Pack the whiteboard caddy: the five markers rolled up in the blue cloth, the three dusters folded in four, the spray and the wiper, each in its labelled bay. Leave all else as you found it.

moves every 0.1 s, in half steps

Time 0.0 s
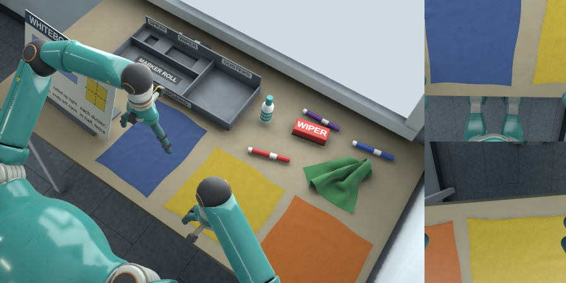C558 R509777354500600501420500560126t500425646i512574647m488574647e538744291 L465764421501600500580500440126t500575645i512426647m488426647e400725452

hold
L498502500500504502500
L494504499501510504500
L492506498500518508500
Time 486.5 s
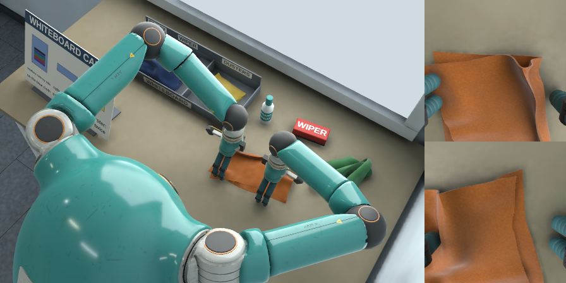C558 R557811407502600502446502416106t500438645i512561646m488561647e590734344 L525811429501600502554498584106t500562645i512440647m488440647e468713456

R501502496500504500500 L501504502500506498500
R499500496500504500500 L503504503
R499500496500506500500m500499500 L503502503502506500500m500500501
R499500496500506500500 L503502503502506500500i500502501m500500501
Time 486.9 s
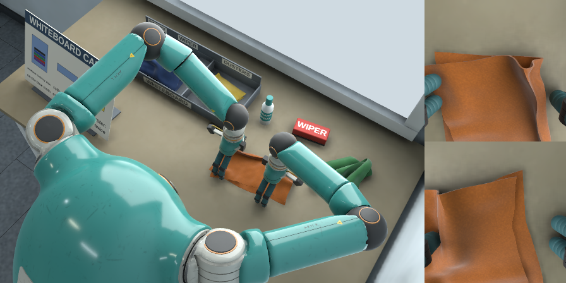C558 R557811406501600502442502418106t500438645i512561646m488561647e590734343 L525811429501600502558498582105t500562645i512441646m488439647e468713456

R501500496500504500500 L503504503502506499500m500501500
R501500496500504500500 L501504502500504498500m500501499
Li500501500
hold
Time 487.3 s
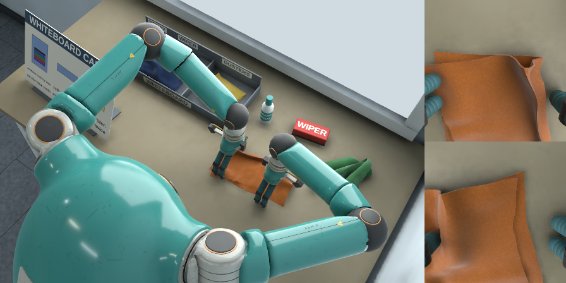C558 R557811405501600502440502420106t500438645i512561646m488561647e591734342 L525811430501600501559498581105t500562645i512440647m488440646e468714456

L500502502502502499500m500499500
L500502502
R500500500 Li500501501
R500496500 L500500502
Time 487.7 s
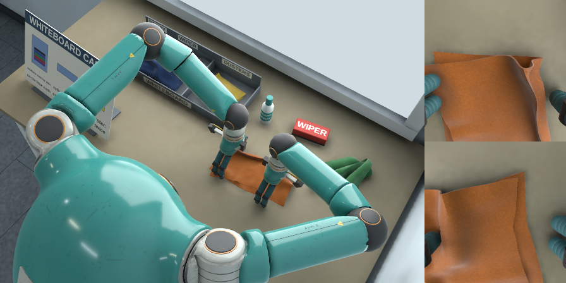C558 R557811405501600501440502420106t500438645i512561646m488561647e591734342 L525811430501600502560498580106t500562645i512439646m488439646e468713456

R500490500 L500494502i500501501
R500482500 L500486500
R500474500 L502476500i500499500
R500468500 L500470500
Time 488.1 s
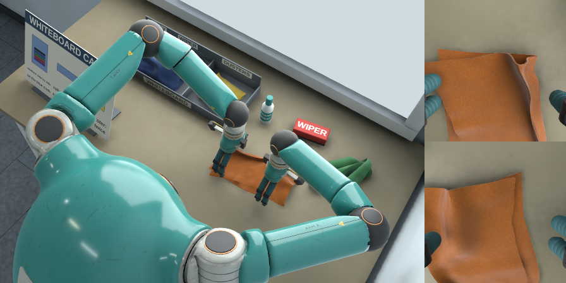C558 R557806405501600502440502420106t500438645i512561646m488561647e591732342 L525807430502600502560497580106t500562645i512440647m488439646e467711457

R500466500 L500468500
R504462493 L500464502500500502500
R508458485 L497458503
R511452480498502501500 L495452503498500501500
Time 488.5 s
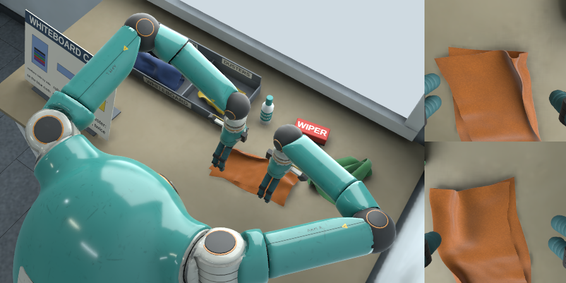C558 R558797403501600502440502420106t500438645i512561646m488561647e592727339 L525798430501600502560498580106t500562645i512439647m488439646e465707457

R516448475 L492448506
R520446470498500501500e506460458 L492444508498500501500
R521444466 L491440510
R518450467498500501500 L492446508
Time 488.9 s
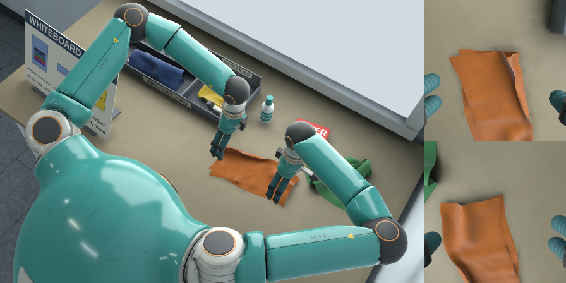C558 R562785396501600500440501420106t500438645i512561646m488561647e593719331 L523785432500600501560499580106t500562645i512439647m488439646e460700458

R514464477 L492462506
R509482488 L497480503500500502500
hold
hold
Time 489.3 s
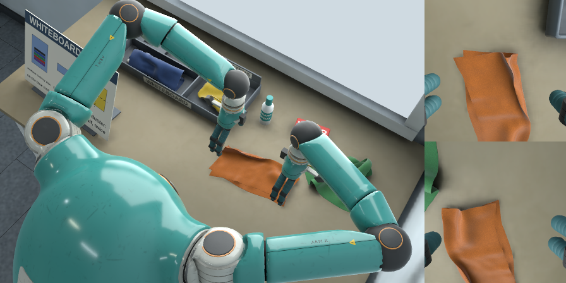C558 R563782394500600500440500420106t500438645i512561646m488561647e593717327 L522782433500600500560500580106t500562645i512439647m488439646e458697459

R500500502
hold
hold
R502502499500506500500t500508500i500491500m500491500 L505500497500508500500t500491500i500507499m500509500e505496495
R503502497500512500500t500512500i500487500m500488500 L514502495500516500500t500488500i500511499m500513500
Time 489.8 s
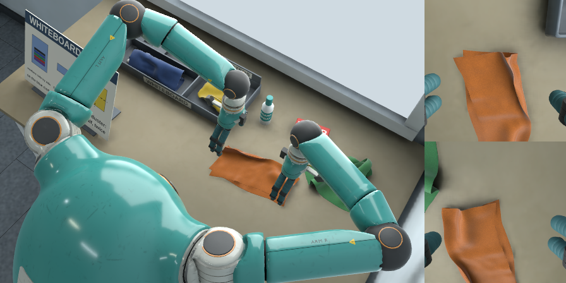C558 R563782394500600500439500421102t500440645i512559646m488559647e593717327 L523782432500600500562500578103t500560645i512441647m488441646e458697458

R503504497500518500500i500487500m500488500 L520502493500526500500t500489500i500511499m500513500
R503506495500522500500t500507500i500487500m500488500 L525504490498534500500t500494500i500512500m500513500
R503504495500524500500t500504500i500487500m500488500 L528506488500538500500t500496500i500513500m500513500
R503504495500526500500t500505500i500487500m500488500 L527508490500538500500t500496500i500513500m500513500
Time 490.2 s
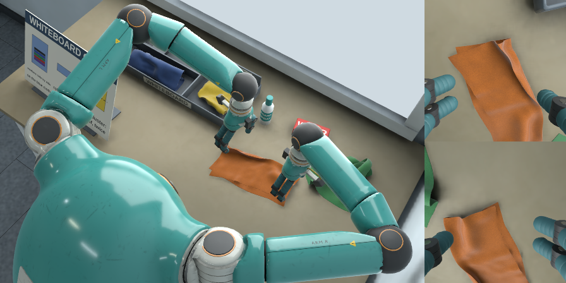C558 R564782393500600500427500432075t500451645i512542646m488543647e593717326 L528783430499600500579500562076t500550645i512456646m488457646e463700456

R503506495500526500500t500507500i500488500m500488500 L527508490500538500500t500493500i500512500m500512500
R503506495500524500500t500509500i500488500m500488500 L525510490500538500500t500491500i500512500m500512500
R503504495500524500500t500509500i500495500m500495500 L523512489500538498500t500491500i500511500m500510500
R503504495500526500500t500512500i500495500m500495500 L523512489499536498500t500488500i500505500m500505500
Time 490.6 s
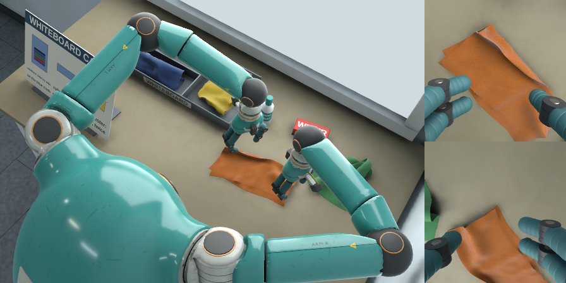C558 R565784391500600500415500447053t500460645i512529646m488530647e593717324 L533785428499600500593500536053t500540645i512470646m488471646e468704454

R503504497500526500500t500512500m500497500 L525512492498536500500t500488500i500504500m500503500
R503506497500524500500t500503500i500496500m500496500 L523516491500538500500t500495500i500501500m500501500
R503506497500524500500t500510498i500490498m500489498 L523516491500538500500t500495499i500507499m500507499
R503506497500524500500t500503500i500499500m500498500 L523516491500536500500t500497500i500501500m500501500
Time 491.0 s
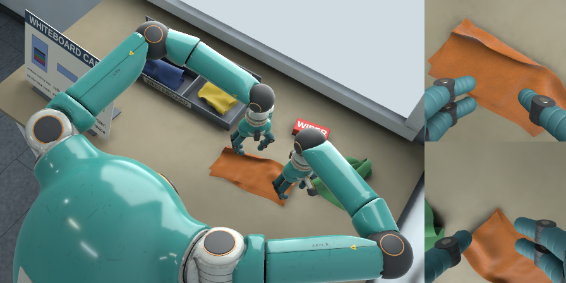C558 R565785391500600500407500464038t500470645i512525646m488525646e593717323 L539788426499600500600501509039t500531645i512474646m488475646e472709452

R503504497500526500500t500512498i500494499m500494499 L523524491500538498500t500493499i500503500m500504500
R503504497500526500500t500499501i500505501m500505501 L523530489500538498500t500485496i500509498m500509498
R503506497500524500500e498492500 L523534489500538500500t500499500i500499500m500498500
R503506497500524498500 L523538491500536500500m500495501
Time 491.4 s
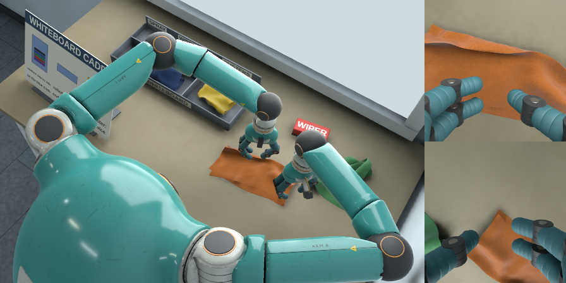C558 R566786390500600500402500483034t500474645i512525646m488525646e593717323 L544794424499600500598501480022t500520643i512480645m488481645e477715448

R504504499500526498500m500502500 L520540495500536498500
R502506499500526500500 L516540496500536498500t500503501i500497501
R502506499500524500500 L511534499500530500500
R503506497500524500500 L506532501500522500500
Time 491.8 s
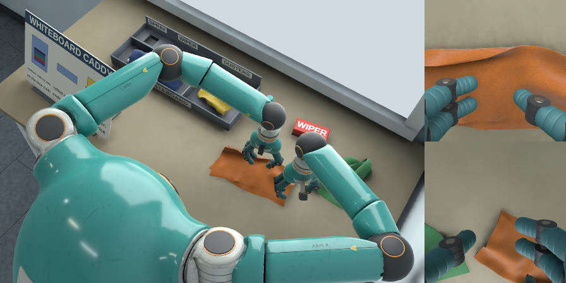C558 R567787389500600500400500502037t500472646i512527646m488527647e593717322 L547802423499600500589501455035t500527645i512475646m488475647e480721445

R503506497500526500500 L503530505500512500500
R502504499500526500500 L503530505
R502504499500524500500 L505524505
R502506499500524500500 L506516510
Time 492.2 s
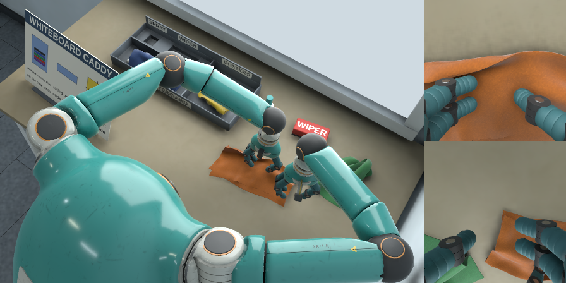C558 R567788389500600500402500521038t500472646i512527646m488527647e593717321 L548808424499600500587501450035t500527645i512475647m488475647e481726444

R502506499500526500500 L507510514
R502506499500526500500 L510508519
R502506499500524500500 L510508517
R502506499500524500500 L507508512
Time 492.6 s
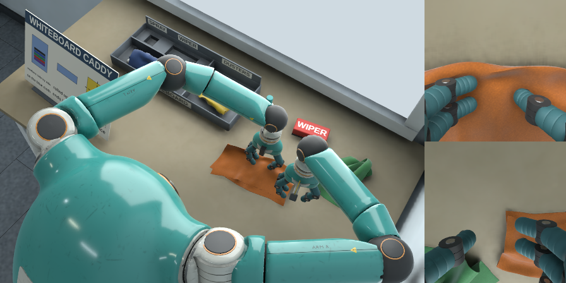C558 R568789389500600500408500540038t500472646i512527646m488527647e593718321 L550811428499600500587501450035t500527645i512475647m488475647e482728443

R500504500500520500500 L505506505
R500504500500514500500 L501508502
hold
R502502500500502500500
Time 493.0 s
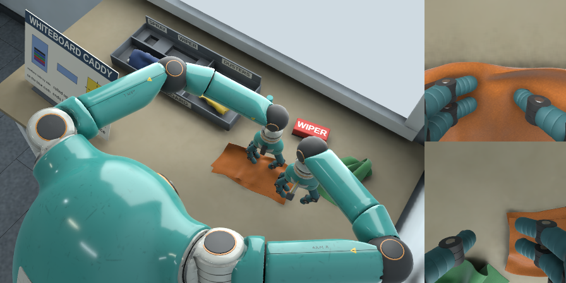C558 R568790388500600500413500549038t500472646i512527646m488527647e593719321 L551811429499600500587501451035t500527645i512475646m488475646e482729443

R502500500
hold
Lt500496500i500503500m500504500
Li500504500m500505500
Lt500495500i500504500
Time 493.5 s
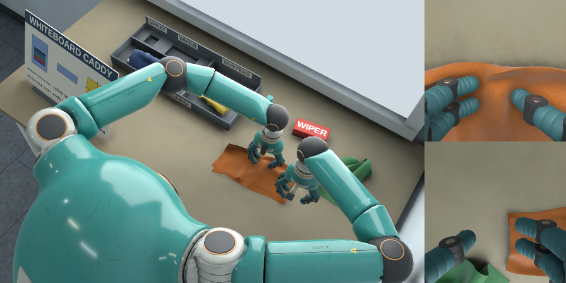C558 R568790388500600500413500550038t500472646i512527646m488527647e593719321 L551811429499600501587501451029t500524645i512477646m488478646e482729443

Lt500496500i500504500m500504500
Lt500496500i500504500m500504500
Lt500496500m500504500
Lt500496500i500504500m500504500
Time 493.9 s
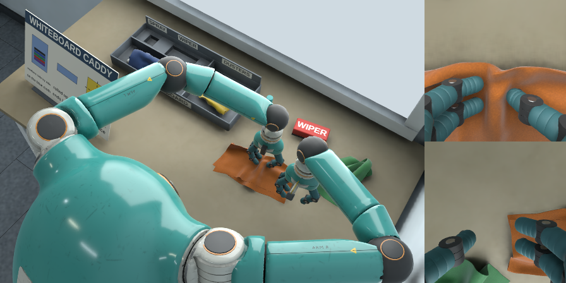C558 R568790388500600500413500550038t500472646i512527646m488527647e593719321 L551811429499600501587501451020t500519645i512481646m488482646e482729443

Lt500496501m500504501
Lt500496501i500503501m500504501
Lt500496501i500503501m500504501
Lt500495500i500504500m500505500
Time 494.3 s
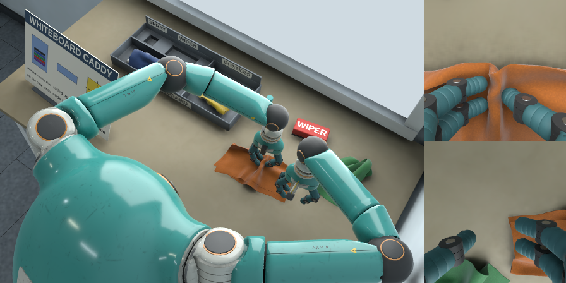C558 R568790388500600500413500550038t500472646i512527646m488527647e593719321 L551811429499600500587501451012t500514646i512485647m488486647e482728443

Lt500494500i500505500m500505500
Lt500494500i500505500m500505500
Lt500494500i500504500m500505500
Lt500499500i500505500m500506500
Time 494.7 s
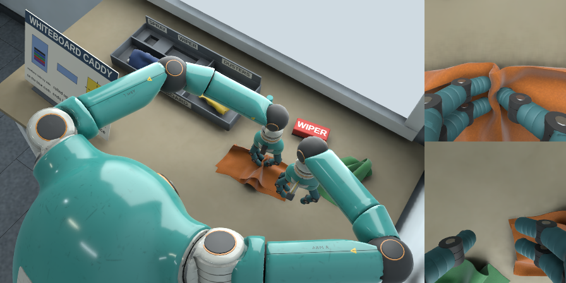C558 R568790388500600500413500550038t500472646i512527646m488527647e593719321 L551810429500600500587500450004t500510646i512488647m488490647e482728443

L498510501500500500500t500500499i500506500m500506500
Lm500507499
Li500507499m500502499
Lt500493497i500504498m500504498
Lt500483493i500511495m500511495
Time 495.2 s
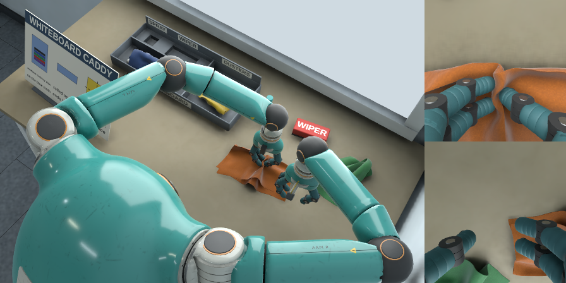C558 R568790388500600500413500550038t500472646i512527646m488527647e593719321 L551810429500600501587500451002t500512646i512492647m488493647e482728443

Lt500475487i500518491m500518491
Lt500474484i500520489m500520489
Lt500474485i500520490
hold
Lt500475485
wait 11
R492500506502500499500 L498508501498500501500
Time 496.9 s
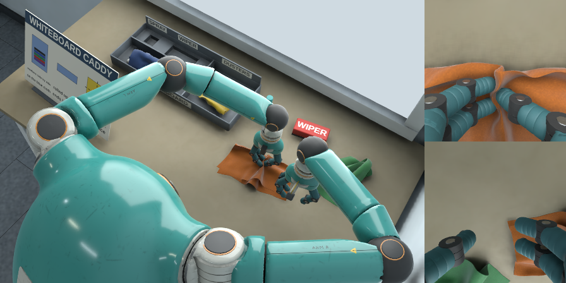C558 R568790389500600500413500550038t500472646i512527646m488527647e593719321 L551811429500600500587500450000t500509645i512492646m488494646e482728443

R483502512507498498500 L500508502495500503500
R475502519511498497500 L500506502493498504500
R470504521513498497500 L498506500490498506500
R465504524515498498500 L500506500490498506500
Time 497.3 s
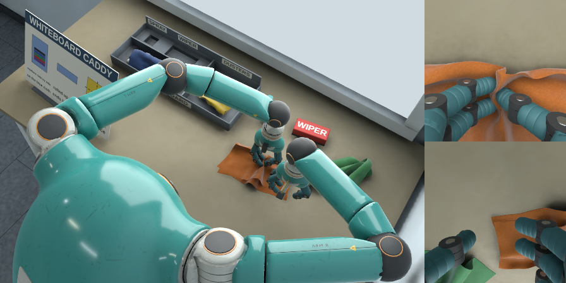C558 R562791393502600508412498548038t500472646i512527646m488527647e593720323 L551811429497600495587500451000t500509645i512493646m488494646e482730442

R463506526515498498500e502504517 L500504502490498506500
R465508526513498497500 L500504500490498506500e503508495
R464508530511496499500 L500504500490498506500
R465508535510496500500 L500504500491498504500
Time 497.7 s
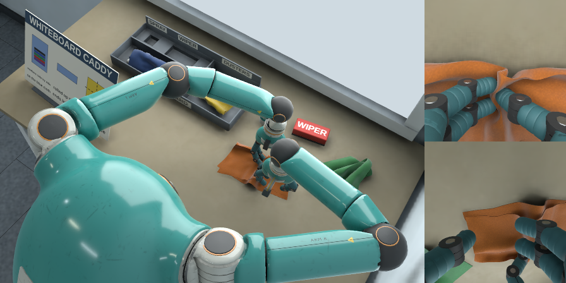C558 R554792400504598518411495546038t500472646i512527646m488527647e593722329 L551810429493599488588500453000t500509645i512494646m488494646e483732441

R466512537510498500500 L500502502491498504500
R468514537511498499500 L500502502490498506500
R471514532509496498500 L500502500490498506500
R477516527506496499500 L500502500490498506500
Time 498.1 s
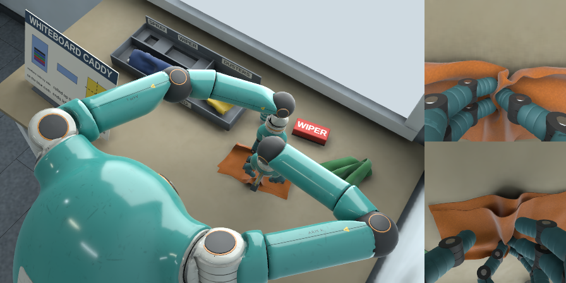C558 R547795407504597525410493544038t500472646i512527646m488527647e592726337 L551810429490598481589500454000t500509645i512494645m488494646e484734439

R482518524506498499500 L501502502490498506500
R485522519 L502502500490498506500
R488526516 L500502500491498504500
R493522513 L500502500493500502500
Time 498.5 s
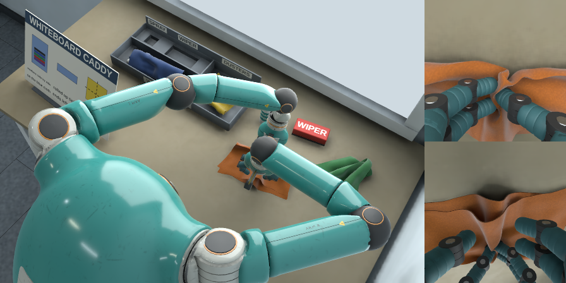C558 R544800412504596527410492543038t500472646i512527646m488527647e591731342 L551810429487596474589500455000t500509645i512494645m488494646e486737436

R496516507 L500502500495500503500
R497508503
hold
hold
hold
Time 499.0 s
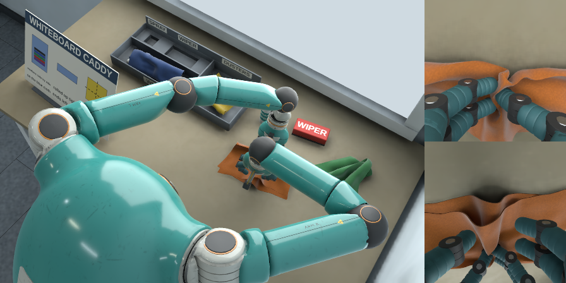C558 R544801412504596527410492543038t500472646i512527646m488527647e590732344 L551810429486595473589500455000t500509645i512494645m488494646e487738434

R502506500
R503512503
R505516503
R505520505
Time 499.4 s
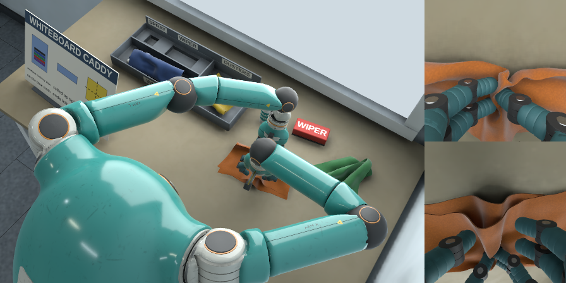C558 R545804413504596527410492543038t500472646i512527646m488527647e590733344 L551810429486595473589500455000t500509645i512494645m488494646e487738434

R503520503
R503520503
R503518503
R501516502
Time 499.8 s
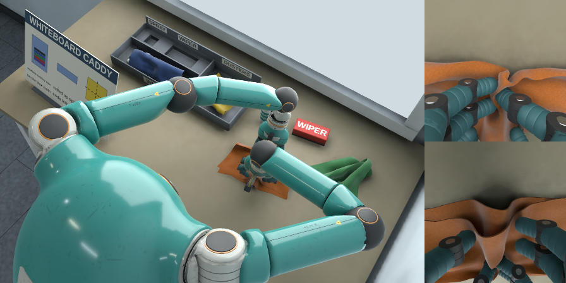C558 R545808414504596527410492543038t500472646i512527646m488527647e590736344 L551810429486595473589500455000t500509645i512494645m488494646e487738434

R500514502
R500514502
R502510500
R502506500
R500506500t500499500
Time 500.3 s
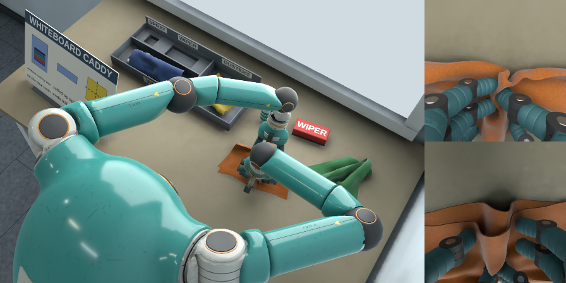C558 R545810414504596527410492543037t500473645i512527646m488527647e590738344 L551810429486595473589500455000t500509645i512494645m488494646e487738434

hold
hold
Rt500504500i500495500m500495500
hold
Rm500495500
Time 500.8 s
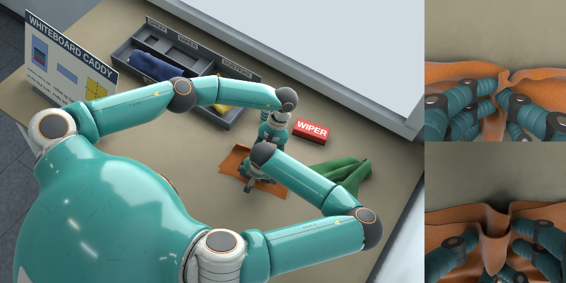C558 R545810414504596527410492543030t500476645i512524646m488523647e590738344 L551810429486595473589500455000t500509645i512494645m488494646e487738434

R500506498t500504501i500495500m500495500
Rm500495500
Rt500504500i500496500m500495500
Rt500505500i500496500m500495500
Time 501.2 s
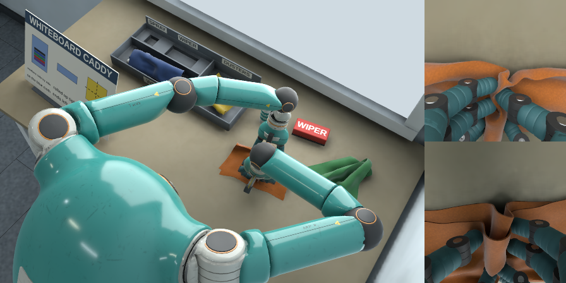C558 R545810414504596527410492543022t500480645i512520646m488518647e590738344 L551810429486595473589500455000t500509645i512494645m488494646e487738434

Ri500496500m500495500
Rt500504500i500496500m500495500
Rt500504500i500496500m500495500
Rt500504500m500495500
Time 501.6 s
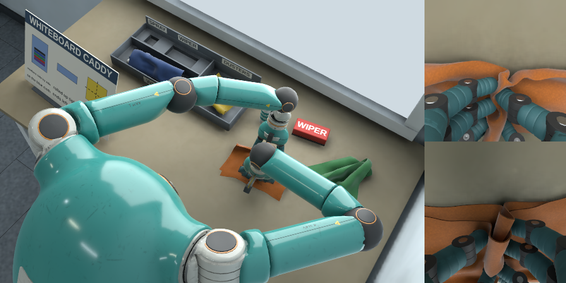C558 R545810414504596527410491543012t500485645i512516646m488512647e590738344 L551810429486595473589500455000t500509645i512494645m488494646e487738434

Rt500504501i500497501m500495500
Rt500504501i500497501m500495500
Rt500504500i500496501m500495500
Rt500506500i500496500m500495500
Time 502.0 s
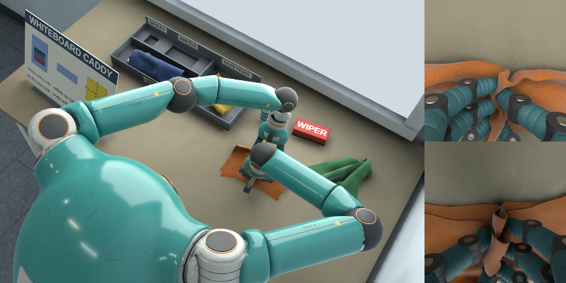C558 R545810414504596527410491543004t500489646i512514647m488507647e590738344 L551810429486595473589500455000t500509645i512494645m488494646e487738434

Rt500506500i500495500m500494500
Rt500506499i500501500m500493499
Rt500508497i500495499m500493497
Rt500518491i500486495m500484492
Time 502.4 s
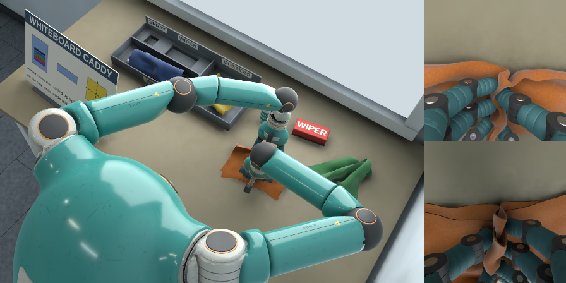C558 R545810414504596527410491543002t500491647i512514647m488507648e590738344 L551810429486595473589500455000t500509645i512494645m488494646e487738434

Rt500526484i500479491m500478487
Rt500528483i500478491m500476487
Ri500480491
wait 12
R500502498499498498500 L500496500500498500500
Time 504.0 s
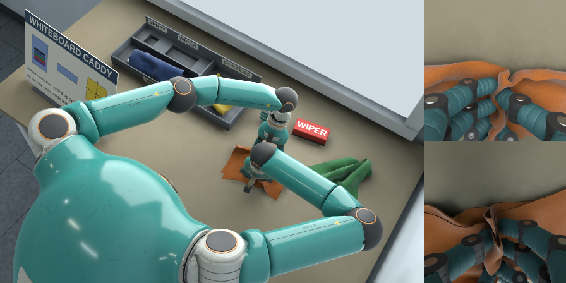C558 R545810414504596527410491543000t500492646i512510646m488508648e590738344 L551810429486595473589500455000t500509645i512494645m488494646e487738434

R500496498499498496500 L500490500502496500500
R499484498499498494500 L501480502504496499500
R499474498502496492500 L500472502505494497500
R496470499502496492500e500476508 L500468502505494497500
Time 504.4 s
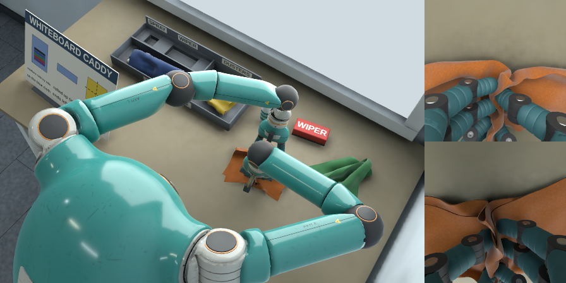C558 R545807414508596528409495541000t500492646i512509646m488508648e590736345 L551806429488596475591501458000t500509645i512494645m488494646e486734438

R496468499500496492500 L500466500505494497500
R496466499500494492500 L500464500505492497500
R494464501501494494500 L498462501505492497500
R494460501503492497500 L493460502504492499500
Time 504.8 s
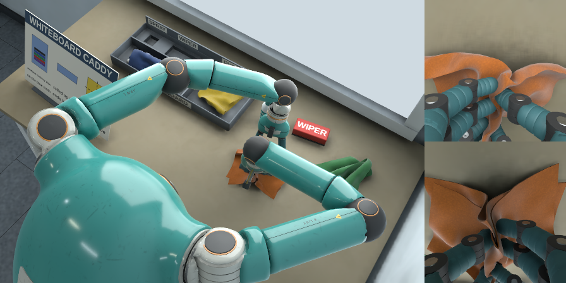C558 R544799414512595529407500538000t500492646i512509645m488508648e590731347 L551798429491597478593500463000t500509645i512495645m488494646e483727442

R492456500504490499500 L491454504504492499500
R490454500502492500500 L488452507504490499500
R489450503502492500500 L485450509504490499500
R486448505502492499500 L483446510502492499500
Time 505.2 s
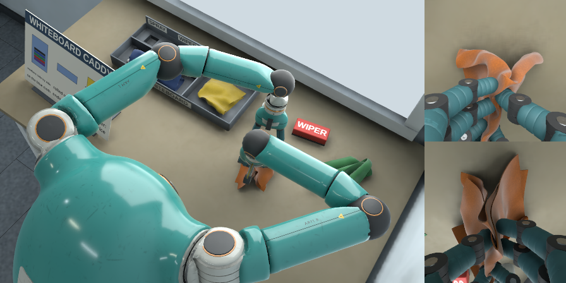C558 R542789414510594532405500531000t500492646i512509645m488508648e590725346 L548788430493598482595501469000t500509645i512495645m488494646e479719447

R486446505502490499500 L481444510502492499500
R489454503502492499500 L484454508502492499500
R492468500502496500500 L488466507502494500500
R496484501 L493482504
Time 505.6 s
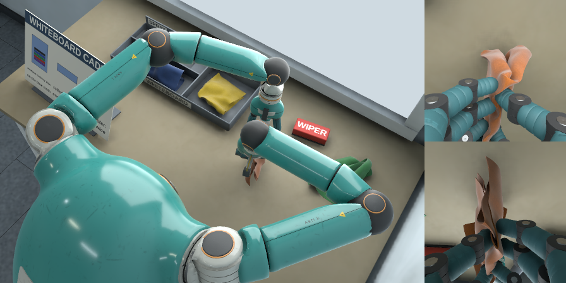C558 R540779415509593534403500526000t500492646i512509645m488508648e590720347 L545778432495598483597500474000t500509645i512495645m488494646e474713451

R498494501500498500500
hold
hold
hold
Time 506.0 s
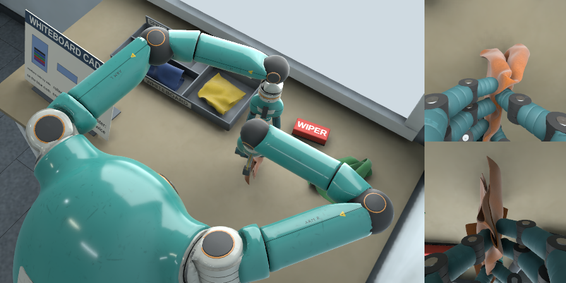C558 R540779415509593534403500525000t500492646i512509645m488508648e589720347 L544777432495598483597500475000t500509645i512495645m488494646e473712451

hold
hold
hold
hold
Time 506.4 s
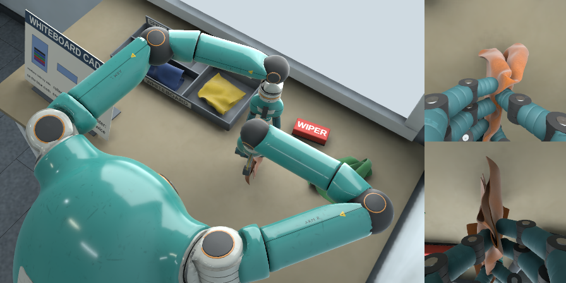C558 R540778415509593534403500525000t500492646i512509645m488508648e589720347 L544777432495598483597500475000t500509645i512495645m488494646e474712451

hold
hold
hold
hold
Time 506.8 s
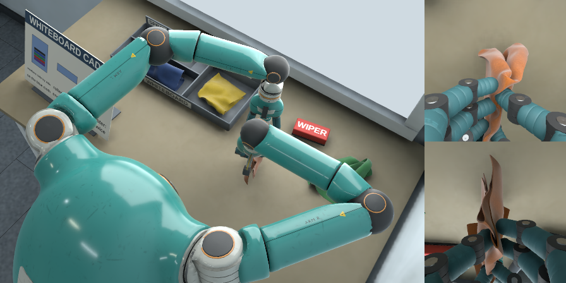C558 R540778415509593534403500525000t500492646i512509645m488508648e589720347 L544777432495598483597500475000t500509645i512495645m488494646e474712451

hold
hold
hold
hold
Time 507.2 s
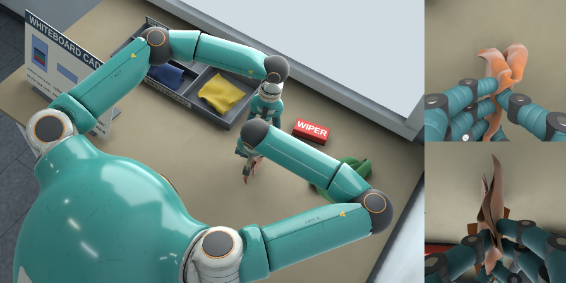C558 R540779415509593534403500525000t500492646i512509645m488508648e589720347 L544777432495598483597500475000t500509645i512495645m488494646e474712451

hold
hold
hold
hold
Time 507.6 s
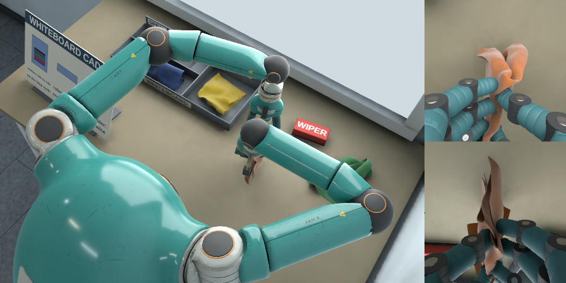C558 R540779415509593534403500525000t500492646i512509645m488508648e589720347 L544777432495598483597500475000t500509645i512495645m488494646e474712451

hold
hold
hold
hold
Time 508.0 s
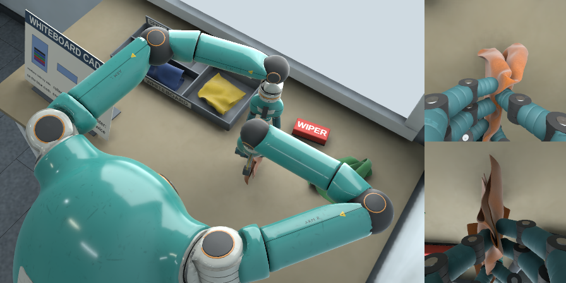C558 R540779415509593534403500525000t500492646i512509645m488508648e589720347 L544777432495598483597500475000t500509645i512495645m488494646e474712451

hold
hold
hold
hold
